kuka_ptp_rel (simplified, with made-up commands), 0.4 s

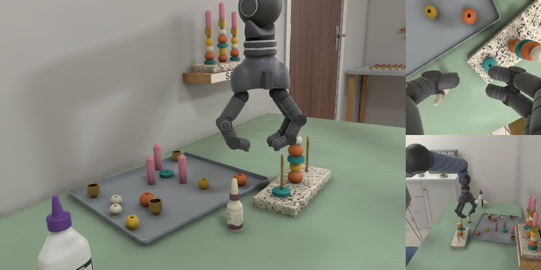R joints 120 46 -122 123 -71 12 -51, 637 -261 124, -1 0 -100, -83 -56 1, 39, tips 0 -32 159, 15 30 160, -15 30 160. Torso joints 474. Base. Camera 461 390 343, 40 -87 -27, -91 -41 -4

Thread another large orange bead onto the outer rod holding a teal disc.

PTP_REL {A1 -3.29, A2 -7.02, A3 -0.27, A4 -11.07, A5 2.17, A6 1.54, A7 -19.98}
GRIP(38.8)
